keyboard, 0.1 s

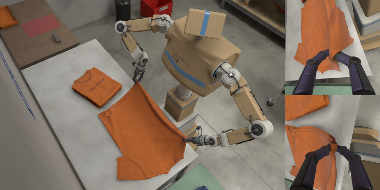R -9 1391 1112, -21 97 -15, 78 26 57, 0, tips 0 -5 148, 0 7 145. L 320 1380 625, -57 74 36, 81 44 38, 0, tips 0 3 144, 0 -7 148. Base. Camera 1558, 2 82 58, 100 -3 0

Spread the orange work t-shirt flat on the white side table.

L> d1 s1
